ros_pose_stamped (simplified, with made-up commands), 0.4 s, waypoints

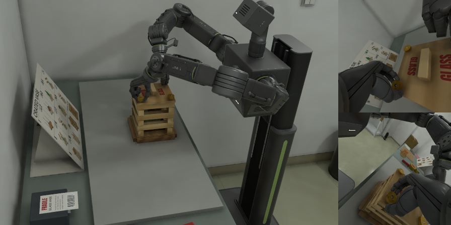R 405 -103 1060, 1 -2 -100, 4 100 -2, 32, tips 12 17 104, 20 61 105, 5 62 106, -8 34 55, -18 33 49. L 525 19 1056, -1 2 -100, -75 67 2, 20, tips 13 -22 104, 20 -54 105, 5 -55 106, -8 -34 50, -18 -34 45. Base. Camera 769 1274 1788, -24 -82 -53, -97 25 5
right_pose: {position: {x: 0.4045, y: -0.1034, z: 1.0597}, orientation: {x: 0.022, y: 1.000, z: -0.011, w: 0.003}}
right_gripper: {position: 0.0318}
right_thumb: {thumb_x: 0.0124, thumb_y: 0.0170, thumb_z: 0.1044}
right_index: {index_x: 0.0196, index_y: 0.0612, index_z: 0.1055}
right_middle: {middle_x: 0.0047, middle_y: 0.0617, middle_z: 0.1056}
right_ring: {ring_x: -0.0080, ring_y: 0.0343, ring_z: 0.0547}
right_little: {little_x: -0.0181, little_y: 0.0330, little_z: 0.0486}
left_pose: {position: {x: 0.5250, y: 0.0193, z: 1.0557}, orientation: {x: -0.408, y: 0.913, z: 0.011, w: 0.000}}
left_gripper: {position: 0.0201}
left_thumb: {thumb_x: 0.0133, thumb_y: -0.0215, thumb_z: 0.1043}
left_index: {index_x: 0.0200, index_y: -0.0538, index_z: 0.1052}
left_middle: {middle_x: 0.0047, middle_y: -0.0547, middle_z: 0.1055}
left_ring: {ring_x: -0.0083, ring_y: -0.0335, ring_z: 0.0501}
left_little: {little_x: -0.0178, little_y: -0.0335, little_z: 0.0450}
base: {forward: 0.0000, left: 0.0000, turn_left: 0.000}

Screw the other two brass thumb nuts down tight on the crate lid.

right_pose: {position: {x: 0.4042, y: -0.1016, z: 1.0557}, orientation: {x: -0.297, y: 0.955, z: 0.001, w: -0.002}}
right_thumb: {thumb_x: 0.0118, thumb_y: 0.0177, thumb_z: 0.1045}
right_index: {index_x: 0.0205, index_y: 0.0620, index_z: 0.1054}
right_middle: {middle_x: 0.0057, middle_y: 0.0617, middle_z: 0.1057}
right_ring: {ring_x: -0.0080, ring_y: 0.0345, ring_z: 0.0543}
right_little: {little_x: -0.0181, little_y: 0.0330, little_z: 0.0496}
left_pose: {position: {x: 0.5273, y: 0.0211, z: 1.0552}, orientation: {x: 0.110, y: 0.994, z: 0.002, w: -0.003}}
left_gripper: {position: 0.0045}
left_thumb: {thumb_x: 0.0123, thumb_y: -0.0343, thumb_z: 0.1004}
left_index: {index_x: 0.0190, index_y: -0.0471, index_z: 0.1031}
left_middle: {middle_x: 0.0047, middle_y: -0.0477, middle_z: 0.1032}
left_ring: {ring_x: -0.0083, ring_y: -0.0344, ring_z: 0.0480}
left_little: {little_x: -0.0180, little_y: -0.0344, little_z: 0.0429}
base: {forward: -0.0004, left: -0.0003, turn_left: 0.000}
